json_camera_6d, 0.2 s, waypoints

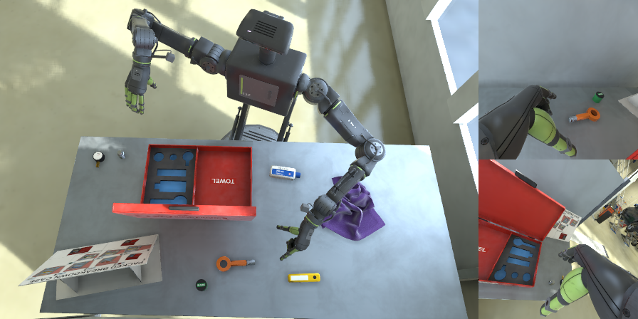R -340 -226 1238, -2 39 92, -35 86 -37, 96, tips 15 -12 123, 21 106 124, 4 106 125, -13 107 122, -28 104 102. L 159 317 1274, -75 30 59, -6 -92 39, 72, tips 15 12 123, 16 -105 124, 6 -44 75, -10 -40 67, -21 -39 59. Base. Camera 2278, 2 -40 -92
{"right": {"position": [-0.340, -0.226, 1.238], "rotation": [0.935, 0.332, -0.126, -0.355, 0.857, -0.373], "gripper": 0.096, "thumb": [0.015, -0.012, 0.123], "index": [0.021, 0.106, 0.124], "middle": [0.004, 0.106, 0.125], "ring": [-0.013, 0.107, 0.122], "little": [-0.028, 0.104, 0.102]}, "left": {"position": [0.159, 0.317, 1.274], "rotation": [-0.654, -0.261, -0.710, -0.058, -0.919, 0.391], "gripper": 0.072, "thumb": [0.015, 0.012, 0.123], "index": [0.016, -0.105, 0.124], "middle": [0.006, -0.044, 0.075], "ring": [-0.010, -0.040, 0.067], "little": [-0.021, -0.039, 0.059]}, "base": [0.000, 0.000, 0.000]}

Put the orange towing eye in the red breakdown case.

{"right": {"position": [-0.341, -0.226, 1.238], "rotation": [0.935, 0.332, -0.126, -0.355, 0.857, -0.375], "gripper": 0.096, "thumb": [0.015, -0.012, 0.123], "index": [0.021, 0.106, 0.124], "middle": [0.004, 0.106, 0.125], "ring": [-0.013, 0.107, 0.122], "little": [-0.028, 0.104, 0.102]}, "left": {"position": [0.109, 0.347, 1.293], "rotation": [-0.656, -0.265, -0.707, -0.056, -0.917, 0.396], "gripper": 0.047, "thumb": [0.015, -0.006, 0.124], "index": [0.016, -0.087, 0.125], "middle": [0.006, -0.044, 0.075], "ring": [-0.010, -0.041, 0.066], "little": [-0.022, -0.038, 0.060]}, "base": [0.000, 0.000, 0.000]}
